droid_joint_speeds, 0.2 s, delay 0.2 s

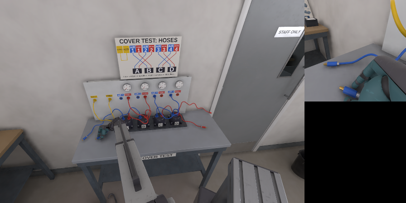R joints 43 74 183 52 -55 -32, 667 -365 864, 25 54 -81, 91 -41 1, 7, tips 17 29 122, 15 66 123, 6 36 87, -9 32 79, -18 32 70. Torso joints 699. Base. Head -64 35. Camera -9 91 1696, 35 -74 -58, -90 -43 0

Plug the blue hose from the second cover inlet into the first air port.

[0.00, 0.00, 0.000, 0.00, 0.00, 0.00, 0.90, -0.005, -0.002, 0.001, 0.000, 0.000, 0.000, 0.000, 0.000, 0.000, 0.000, 0.000, 0.000, 0.000, 0.000, 0.000, 0.000, 0.000, 0.000, 0.00, 0.00, 0.00]
